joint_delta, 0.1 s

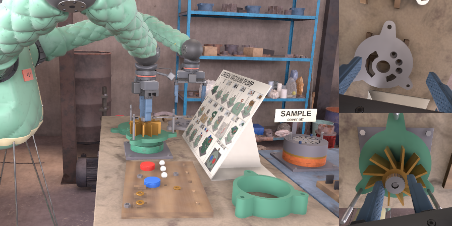R joints -56 130 57 132 101 -72 -123, 566 -190 123, 0 0 -100, 29 -96 0, 37. L joints 113 35 -116 104 -75 74 153, 767 116 122, 0 0 -100, 100 1 0, 102. Torso joints 547. Camera 508 -1324 389, 12 97 -22, 99 -11 3

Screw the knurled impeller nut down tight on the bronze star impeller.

R487494515500496490227487
